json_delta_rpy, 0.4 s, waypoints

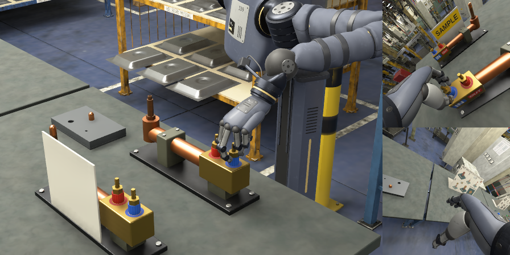R 474 -224 334, 0 0 -100, 100 0 0, 96, tips 15 -12 123, 21 106 124, 4 106 125, -13 107 122, -28 104 102. L 366 551 128, 7 -1 -100, -95 -31 -6, 25, tips 15 -26 125, 25 -65 126, 6 -67 125, -10 -43 56, -22 -42 51. Camera 861 1681 822, -29 -84 -46, -94 34 -1

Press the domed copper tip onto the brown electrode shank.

{"right": {"position": {"x": 0.2, "y": 0.1, "z": 0.0}}, "left": {"position": {"x": 1.0, "y": -2.9, "z": 35.4}, "rotation": {"roll": 0.0, "pitch": 0.1, "yaw": 0.0}, "grip": 0.34, "thumb": {"thumb_x": 0.0, "thumb_y": 4.0, "thumb_z": 0.0}, "index": {"index_x": -0.5, "index_y": -6.1, "index_z": 0.0}, "middle": {"middle_x": 0.0, "middle_y": -2.8, "middle_z": 0.0}, "ring": {"ring_x": 0.1, "ring_y": 2.4, "ring_z": 6.4}, "little": {"little_x": 0.5, "little_y": 2.7, "little_z": 5.0}}}
